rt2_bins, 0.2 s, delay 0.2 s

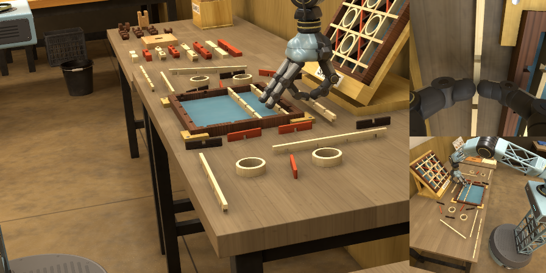R 828 -309 33, -3 0 -100, -100 8 3, 1, tips 0 -15 158, 30 117 163, 0 9 161, -30 116 164. Camera 141 -1736 508, 25 91 -34, 95 -30 -9

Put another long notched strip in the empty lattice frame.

0 93 144 135 128 128 128 255 128 128 128 128 127 129 128 128 128 128 127 129
